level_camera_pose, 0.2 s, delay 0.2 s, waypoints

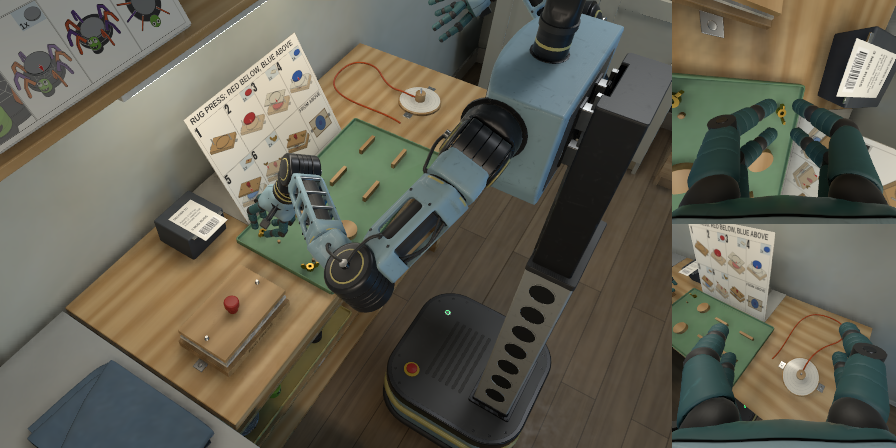R 267 842 1410, -83 56 0, 4 5 100, 112, tips 19 -66 131, 19 66 131, -19 66 131, -19 -66 131. L -154 1043 891, -39 91 15, -83 -42 37, 15, tips 19 16 131, 19 -15 131, -19 -15 131, -19 15 131. Base. Camera 1141, 0 76 65, 100 0 0
R567710603417556500504505600112t500500500i500500500m500500500r500500500 L462761473461591515417458537015t500500500i500500500m500500500r500500500 B500500500

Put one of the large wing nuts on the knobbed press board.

R567710603417556499503505600112 L465769484460590520416456532016m500499500r500501500 B501500500
